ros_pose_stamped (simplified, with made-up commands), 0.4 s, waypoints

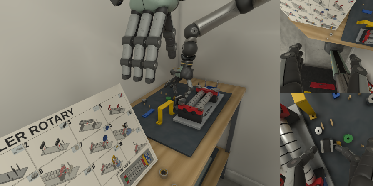R 514 -244 77, 8 19 -98, 91 -41 -1, 49, tips 0 -34 145, 23 103 129, 0 32 146, -23 101 131. L 402 257 389, 0 -1 -100, 0 -100 1, 126, tips 0 76 145, 23 -74 147, 0 -74 147, -23 -74 147. Base. Camera 258 549 473, 50 -76 -43, -85 -52 -6
right_pose: {position: {x: 0.5138, y: -0.2438, z: 0.0766}, orientation: {x: -0.836, y: -0.539, z: -0.085, w: 0.061}}
right_gripper: {position: 0.0488}
right_thumb: {thumb_x: 0.0000, thumb_y: -0.0344, thumb_z: 0.1451}
right_index: {index_x: 0.0230, index_y: 0.1029, index_z: 0.1288}
right_middle: {middle_x: 0.0000, middle_y: 0.0321, middle_z: 0.1464}
right_ring: {ring_x: -0.0230, ring_y: 0.1008, ring_z: 0.1309}
left_pose: {position: {x: 0.4021, y: 0.2569, z: 0.3889}, orientation: {x: 1.000, y: -0.001, z: 0.002, w: 0.005}}
left_gripper: {position: 0.1261}
left_thumb: {thumb_x: 0.0000, thumb_y: 0.0758, thumb_z: 0.1448}
left_index: {index_x: 0.0230, index_y: -0.0741, index_z: 0.1466}
left_middle: {middle_x: 0.0000, middle_y: -0.0738, middle_z: 0.1469}
left_ring: {ring_x: -0.0230, ring_y: -0.0741, ring_z: 0.1467}
base: {forward: 0.0000, left: 0.0000, turn_left: 0.000}

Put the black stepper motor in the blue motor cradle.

right_pose: {position: {x: 0.5149, y: -0.2452, z: 0.0564}, orientation: {x: -0.839, y: -0.535, z: -0.087, w: 0.058}}
right_gripper: {position: 0.0490}
right_thumb: {thumb_x: 0.0000, thumb_y: -0.0332, thumb_z: 0.1451}
right_index: {index_x: 0.0230, index_y: 0.1027, index_z: 0.1289}
right_middle: {middle_x: 0.0000, middle_y: 0.0317, middle_z: 0.1466}
right_ring: {ring_x: -0.0230, ring_y: 0.1029, ring_z: 0.1294}
left_pose: {position: {x: 0.4022, y: 0.2570, z: 0.3888}, orientation: {x: 1.000, y: -0.001, z: 0.002, w: 0.005}}
left_thumb: {thumb_x: 0.0000, thumb_y: 0.0757, thumb_z: 0.1449}
left_index: {index_x: 0.0230, index_y: -0.0739, index_z: 0.1473}
left_middle: {middle_x: 0.0000, middle_y: -0.0738, middle_z: 0.1471}
left_ring: {ring_x: -0.0230, ring_y: -0.0743, ring_z: 0.1466}
base: {forward: 0.0000, left: -0.0001, turn_left: 0.000}
